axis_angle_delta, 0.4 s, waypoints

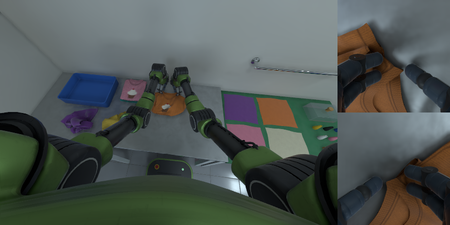R 690 -5 21, -15 -9 -99, -84 -51 17, 27, tips 0 -22 145, 12 21 146, -12 22 146. L 697 111 25, -18 9 -98, 89 -41 -21, 27, tips 0 22 145, 12 -21 146, -12 -22 146. Base. Head 5 62. Camera 100 6 784, 46 4 -88, 9 -100 0

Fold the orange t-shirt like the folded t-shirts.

right position: -0.6 -0.4 0.1; rotation: 0.04 -0.99 -0.13 0.1; gripper: 1.3; thumb: 0.0 0.8 0.0; index: 0.0 -0.8 0.0; middle: 0.0 -0.6 0.0
left position: -0.6 0.3 0.1; gripper: 1.3; thumb: 0.0 -0.8 0.0; index: 0.0 0.8 0.0; middle: 0.0 0.6 0.0
base: 0.0 0.0 0.0
